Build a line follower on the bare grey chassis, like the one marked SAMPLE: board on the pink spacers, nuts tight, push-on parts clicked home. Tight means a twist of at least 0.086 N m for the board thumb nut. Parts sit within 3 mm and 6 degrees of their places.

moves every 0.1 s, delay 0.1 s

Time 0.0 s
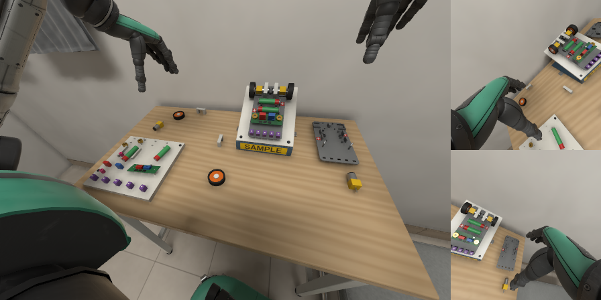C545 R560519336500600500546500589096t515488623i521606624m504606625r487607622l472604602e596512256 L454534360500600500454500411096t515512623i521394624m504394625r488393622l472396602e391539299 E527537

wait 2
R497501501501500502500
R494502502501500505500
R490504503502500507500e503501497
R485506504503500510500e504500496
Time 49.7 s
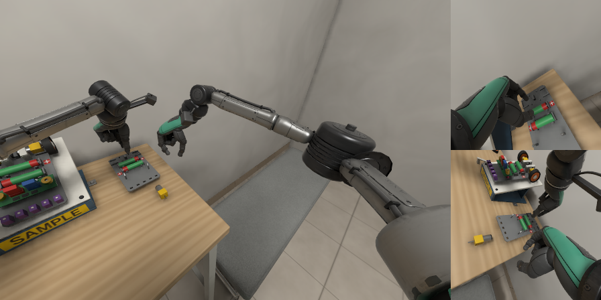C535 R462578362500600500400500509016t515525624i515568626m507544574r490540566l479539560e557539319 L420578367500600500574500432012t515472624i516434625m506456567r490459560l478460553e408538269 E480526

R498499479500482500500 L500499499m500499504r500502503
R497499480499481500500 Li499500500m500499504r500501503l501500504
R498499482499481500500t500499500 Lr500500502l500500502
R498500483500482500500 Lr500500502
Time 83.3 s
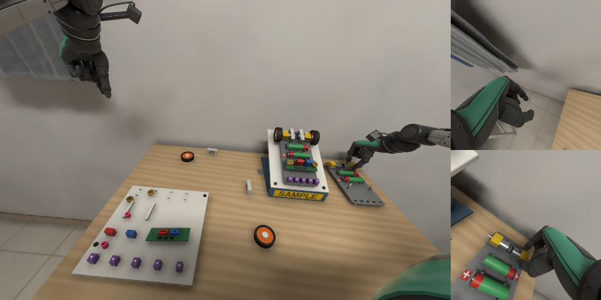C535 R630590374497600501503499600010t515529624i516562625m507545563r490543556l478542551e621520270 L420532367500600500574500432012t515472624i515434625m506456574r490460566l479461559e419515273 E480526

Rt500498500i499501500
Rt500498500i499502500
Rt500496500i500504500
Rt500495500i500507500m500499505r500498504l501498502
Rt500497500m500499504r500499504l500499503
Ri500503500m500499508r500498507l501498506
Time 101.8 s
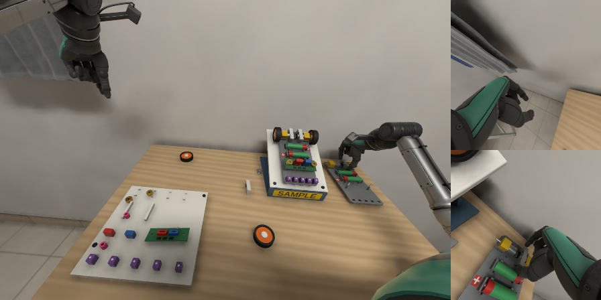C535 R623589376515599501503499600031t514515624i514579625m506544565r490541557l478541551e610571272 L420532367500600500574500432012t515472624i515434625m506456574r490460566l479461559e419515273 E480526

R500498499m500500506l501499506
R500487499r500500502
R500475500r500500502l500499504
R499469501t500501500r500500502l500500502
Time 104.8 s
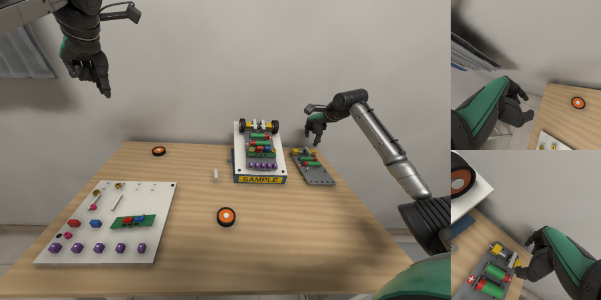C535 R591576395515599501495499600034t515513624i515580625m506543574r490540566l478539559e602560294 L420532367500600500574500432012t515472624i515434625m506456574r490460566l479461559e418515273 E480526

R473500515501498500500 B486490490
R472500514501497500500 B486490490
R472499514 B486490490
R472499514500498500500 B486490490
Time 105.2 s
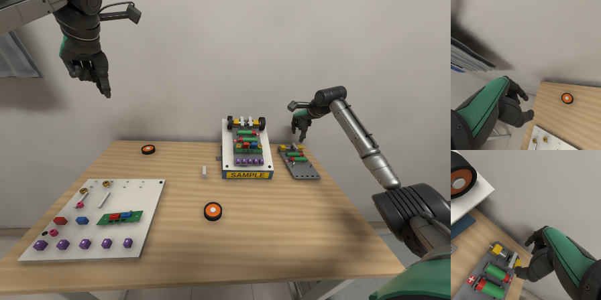C535 R579576402515599503491499600034t515513624i515580625m506543574r490540566l478539559e593561301 L420532367500600500574500432012t515472624i515434625m506456574r490460566l479461559e418515273 E480526

R472499514500498500500 B486490490
R473499513500498500500 B486490490
R474500513501498500500 B486491490
R474500512501498500500 B487491491
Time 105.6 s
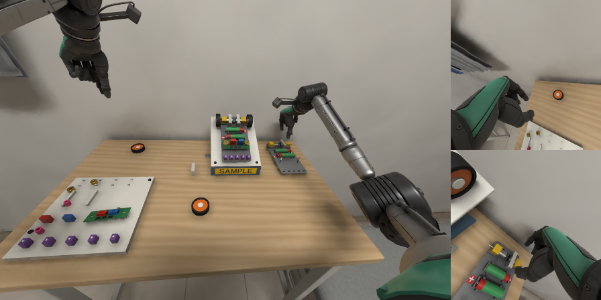C535 R568576408515599502489499599034t515513624i515580625m506543574r490540566l478539559e584560307 L420532367500600500574500432012t515472624i515434625m506456574r490460566l479461559e418515273 E480526

R475500511500498500500 B488491491
R476499511500498500500 B489492491
R479500510 B489493492
R480499509501499500500 B489493493
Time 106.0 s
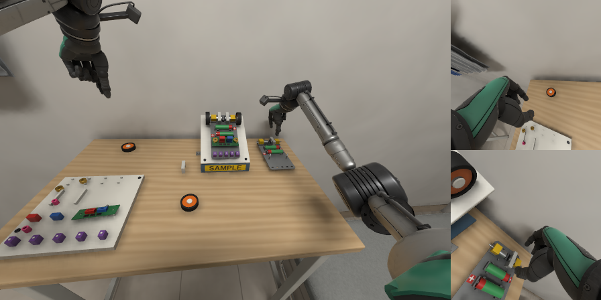C535 R558576413515599503486499599034t515513624i515580625m506543574r490540566l478539559e576558312 L420532367500600500574500432012t515472624i515434625m506456574r490460566l479461559e418515273 E480526

R480499507501498500500 B490493493
R483499507 B491494494
R484500507500499500500 B492494494
R485500506 B493495495
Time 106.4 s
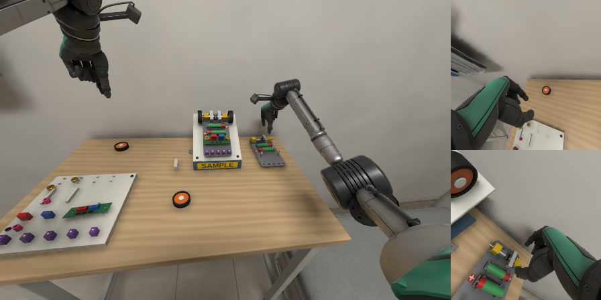C535 R551576416515599504484498599034t515513624i515580625m506543574r490540566l478539559e571556314 L420532367500600500574500432012t515472624i515434625m506456574r490460566l479461559e419515273 E480526

R488499505500499500500 B495496496
R490499504 B495497497
R492499503 B496497497
R494500502 B497498498
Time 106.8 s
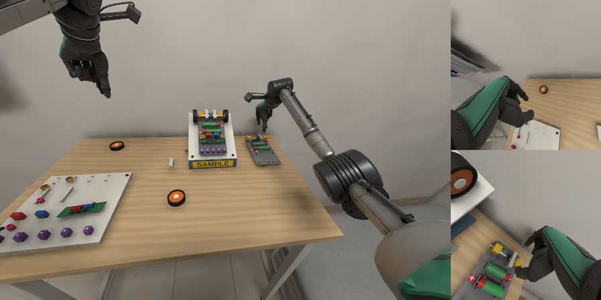C535 R546576418515599503483499599034t515513624i515580625m506543574r490540566l478539559e566554316 L420532367500600500574500432012t515472624i515434625m506456574r490460566l479461559e419515273 E480526

R496499501 B498498498
R498500501
hold
hold
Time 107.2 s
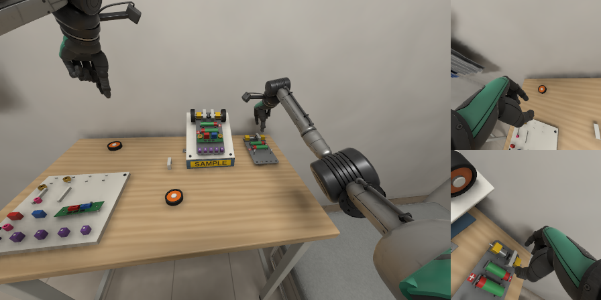C535 R544576419514599504483499599034t515513624i515580625m506543574r490540566l478539559e564553316 L420532367500600500574500432012t515472624i515434625m506456574r490460566l479461559e419515273 E480526

hold
R489494487 L487503495
R477488473500500501500i500501500 L472507489
R468484464500499502500 L458511484
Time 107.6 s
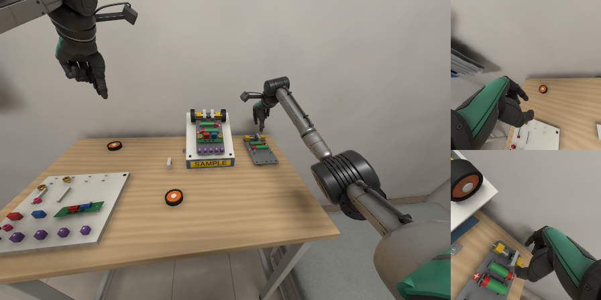C535 R541574415514599504483499599034t515513624i515580625m506543574r490540566l478539559e565554315 L416533366500600500574500432012t515472624i515434625m506456574r490460566l479461559e417516272 E480526

R464482461499499502500 L452513482
R463482459499500502500 L449514481
R463482459499500502500 L451514481e469510476
R463482459498499502500 L457512484
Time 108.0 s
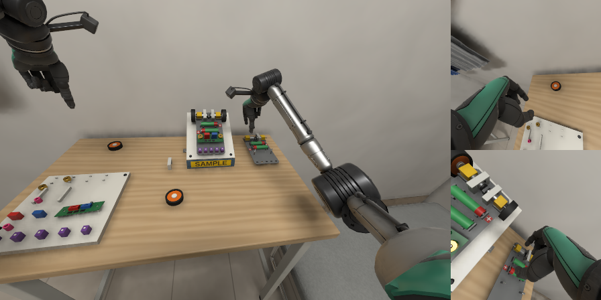C535 R526567399511599504483498598034t515513624i515580625m506543574r490540566l478539559e567561313 L396538359500600500574500432012t515472624i515434625m506456574r490460566l479461559e404521264 E480526

R463482459498499502500t500499500 L466509487
R462483460 L481505492
R460485461499500502500 L494501497
R458488463499499502500
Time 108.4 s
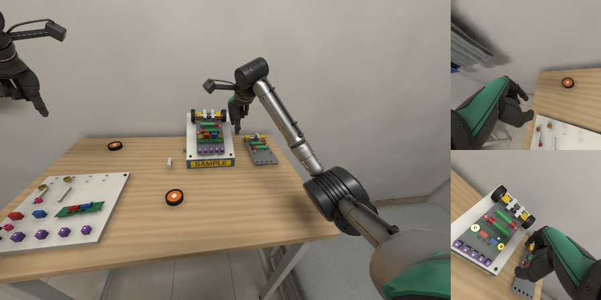C535 R510561383509600504482498598034t515513624i515580625m506543574r490540566l478539559e563564313 L384542354500600500574500432012t515472624i515434625m506456574r490460566l479461559e396524258 E480526

R455491465499499502500i500501500
R451496470498499502500e472498502
R449503475499500502500t500499500
R449511484499500502500i500501500
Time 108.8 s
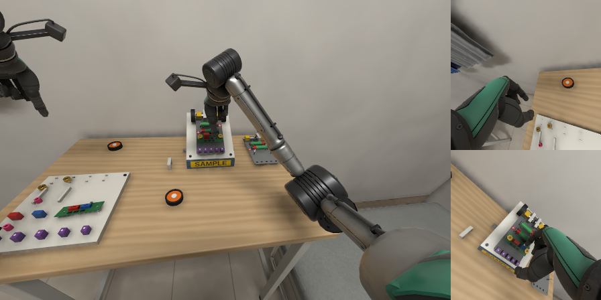C535 R491558369506600503481499598035t515512624i515581625m506543574r490540566l478539559e553564313 L384541354500600500574500432012t515472624i515434625m506456574r490460566l479461559e396524258 E480526

R449518492499499503500
R450524500499499503500e478495499
R452529505500499503500e486487503
R455533508e488484504
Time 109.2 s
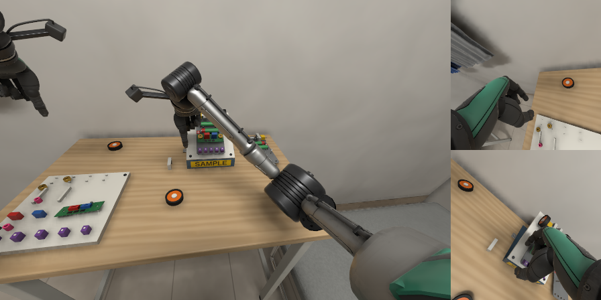C535 R469566367503600501480499598036t515512624i515582625m506543574r490540566l478539559e541563312 L385541354500600500574500432012t515472624i515434625m506456574r490460566l479461559e396524258 E480526

R460535507500500502500e483492499
R472535505500500502500e486503495
R484532503
R494520502
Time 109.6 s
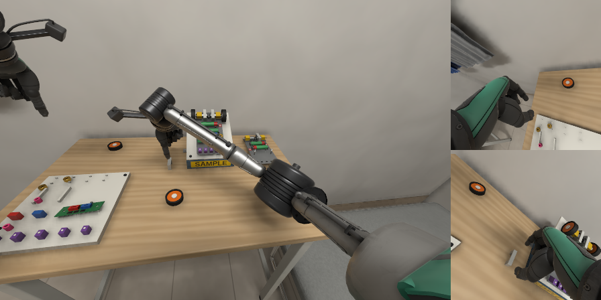C535 R455581369501600501480499598036t515512624i515582625m506543574r490540566l478539559e534560312 L385542354500600500574500432012t515472624i515434625m506456574r490460566l479461559e396524258 E480526

R499507501
R500500500
hold
hold
hold
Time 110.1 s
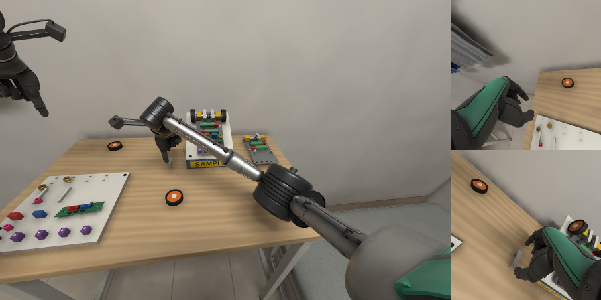C535 R453585370501600501480499598036t515512624i515582625m506543574r490540566l478539559e533562311 L384542354500600500574500432012t515472624i515434625m506456574r490460566l479461559e396524258 E480526

hold
R501500499
hold
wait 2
R501509500500500501500
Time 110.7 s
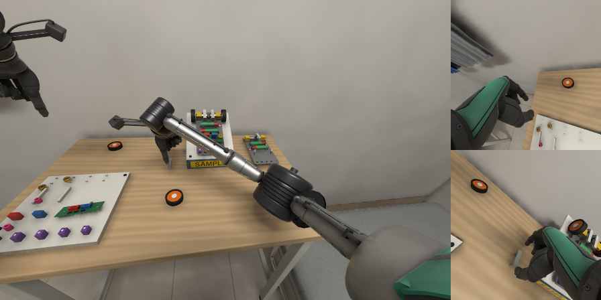C535 R454585370500600501480499598036t515512624i515582625m506543574r490540566l478539559e533562311 L384542354500600500574500432012t515472624i515434625m506456574r490460566l479461559e396524258 E480526

R502517500
R502520500
R501515500
R500509500
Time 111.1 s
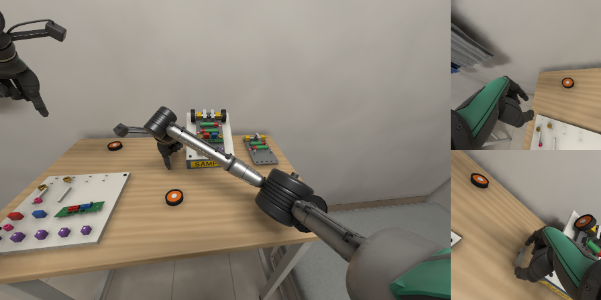C535 R454590370500600501480499598036t515512624i515582625m506543574r490540566l478539559e535565310 L384542354500600500574500432012t515472624i515434625m506456574r490460566l479461559e396524258 E480526

R500503500
R500500499
Rt500503500i500497500
Rt500505500i500495500
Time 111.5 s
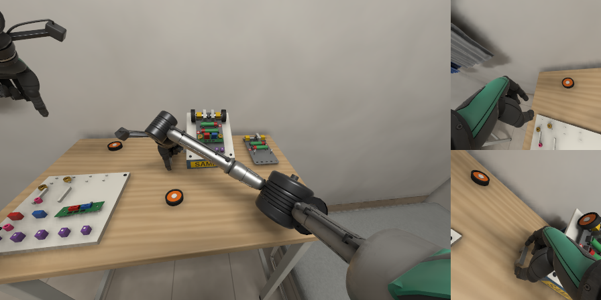C535 R454593370500600501480499598036t515512624i515582625m506543574r490540566l478539559e535566310 L384542354500600500574500432012t515472624i515434625m506456574r490460566l479461559e396524258 E480526

Rt500505500i500495500
Rt500504500i500495500
Rt500504500i500495500
Rt500504500i500495500
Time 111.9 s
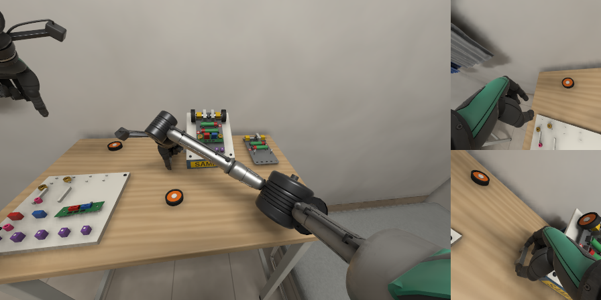C535 R454593370500600501480499598028t515517624i515576625m506543574r490540566l478539559e535566310 L384542354500600500574500432012t515472624i515434625m506456574r490460566l479461559e396524258 E480526

Rt499500500i500498500
Rt500509498i501490498m500500499r500500499l501500499
Rt501520495i502480495m500500497r500500497l501500497
Rt503529492i504473492
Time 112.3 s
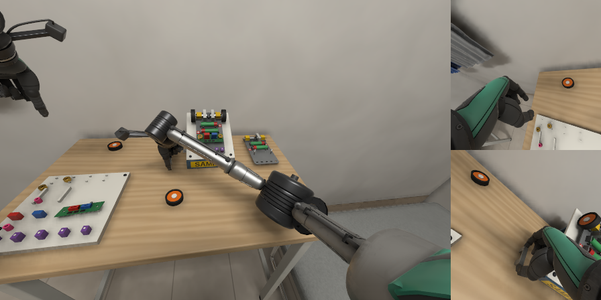C535 R454593370500600501480499598025t515518624i515573625m506543573r490540565l479539559e535566310 L384542354500600500574500432012t515472624i515434625m506456574r490460566l479461559e396524258 E480526

Rm500500497r500500497
Rt503528492i504472491m500500497r500500497l501500498
Rm500500497l501500498
Rm500500497r500500497l500500498
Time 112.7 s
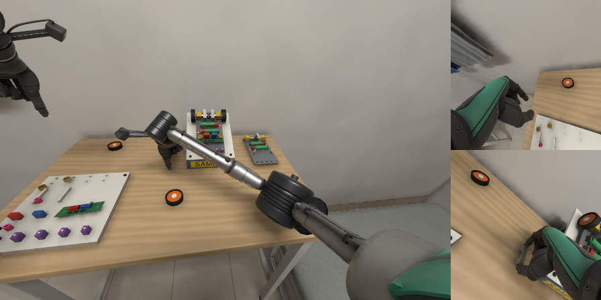C535 R454593370500600501480499598023t515520624i517573625m506544570r490540562l479540556e535566310 L384542354500600500574500432012t515472624i515434625m506456574r490460566l479461559e396524258 E480526

Rm500500497r500501497l500500498
R500497500
R500485500m500500497r500501498l500501498
R502472499
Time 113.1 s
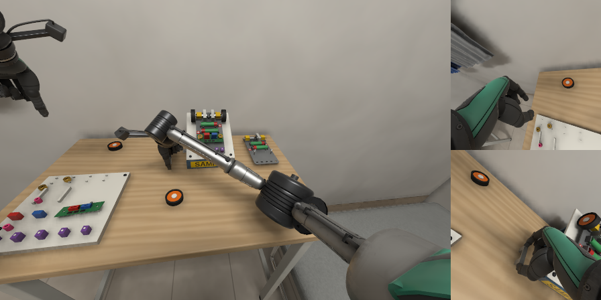C535 R454592370500600501480499598023t515520624i516573625m506544566r490540558l479540554e535566310 L384542354500600500574500432012t515472624i515434625m506456574r490460566l479461559e396524258 E480526

R508460497500499500500
R517455493m500501498r500501499l500501499
R528458489e521491509
R538466485e530496508
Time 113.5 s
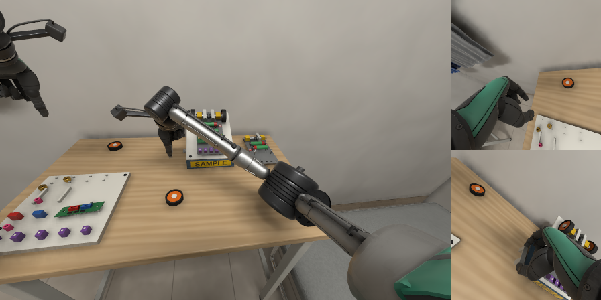C535 R459575368499600502479498598023t515520624i516573625m506544563r490541557l478541552e536561312 L385542354500600500574500432012t515472624i515434625m506456574r490460566l479461559e396524258 E480526

R543472483499501500500r500501499l500501499
R545474483 L500499500
R547476486
R548479490
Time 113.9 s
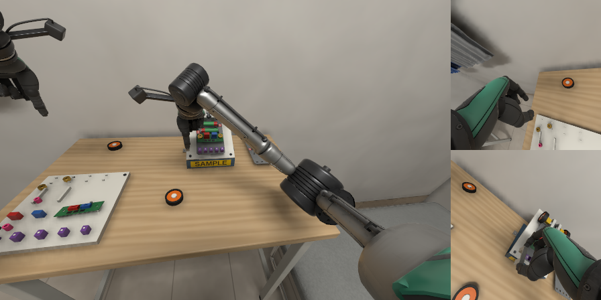C535 R477563361499600502480498598024t515520624i516573625m506545562r490542556l478542551e550561314 L384541354500600500574500432012t515472624i515434625m506456574r490460566l479461559e396524258 E480526

R550484500
R551490511499501499500
R548497523t504528492r499501500
R543503531
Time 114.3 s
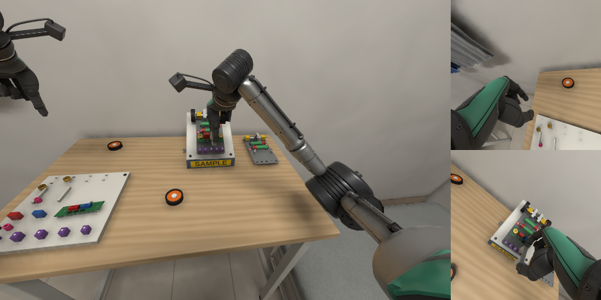C535 R497557362499600501481498598024t515520624i516573625m506545562r490542556l478542551e564561313 L384541354500600500574500432012t515472624i515434625m506456574r490460566l479461559e396524258 E480526

R538508536500500499500e524496495
R534512540
R531514542
R528516543500501500500
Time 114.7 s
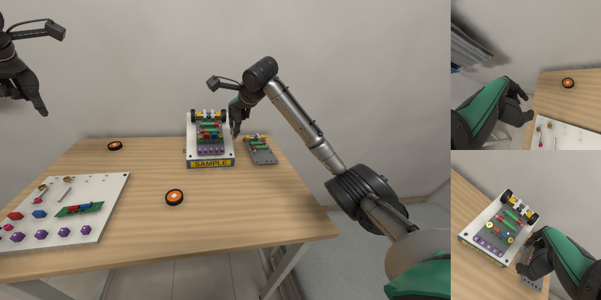C535 R513561378500600501481499598024t517520624i516573625m506545562r490543556l478542551e574560311 L384541354500600500574500432012t515472624i515434625m506456574r490460566l479461559e396524258 E480526

R526517544
R525517544
R525517544
R526517544
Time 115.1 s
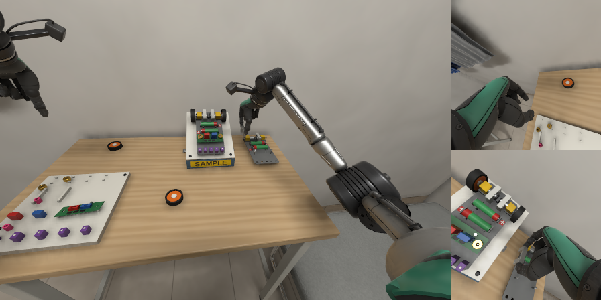C535 R523567394500600500481500598024t517520624i516573625m506545562r490543556l478542551e575559312 L384541354500600500574500432012t515472624i515434625m506456574r490460566l479461559e396524258 E480526

R525518543502501499500
R523520541
R518523531
R511524520
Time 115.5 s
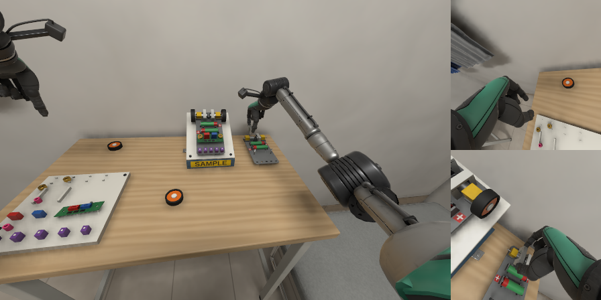C535 R535576414500600500482500598024t517520624i516573625m506545562r490543556l478542551e569554315 L384541354500600500574500432012t515472624i515434625m506456574r490460566l479461559e396524258 E480526

R505516509
hold
hold
hold
